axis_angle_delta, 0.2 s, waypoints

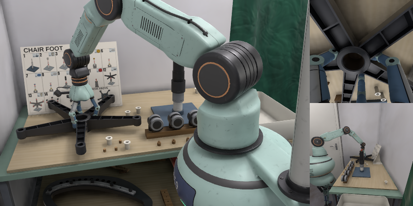R 324 -522 54, 0 0 -100, -60 -80 0, 63, tips 0 -61 146, 24 15 147, -25 15 146. Base. Camera 294 576 581, -21 -89 -40, -97 24 -2

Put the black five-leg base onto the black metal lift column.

position: 0.0 -0.1 0.0; rotation: -0.09 -0.01 -1.00 0.1; gripper: 4.7; thumb: 0.0 4.6 -1.0; index: -4.1 -2.7 -3.4; middle: 4.2 -2.5 -3.3
base: 0.0 0.0 0.0
